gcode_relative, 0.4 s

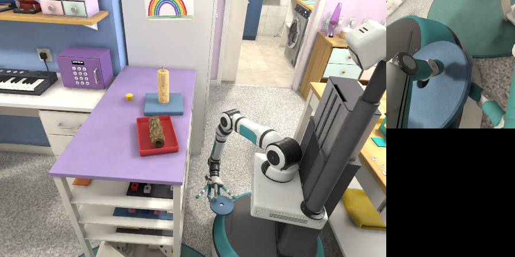R 317 -109 264, -19 89 -41, 8 -40 -91, 38, tips 0 -27 146, 111 -36 131, 15 22 146, -16 22 147, -113 -37 129. Base. Camera 308 875 1505, 14 -80 -59, -98 -20 4

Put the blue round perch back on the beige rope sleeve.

G91 G1 X0.0 Y0.0 Z0.0 A0.0 B0.0 C0.0 S24.7
M100 (thumb) 0.0 6.0 0.0
M100 (middle) -4.2 -4.5 0.1
M100 (ring) 3.9 -5.6 0.2
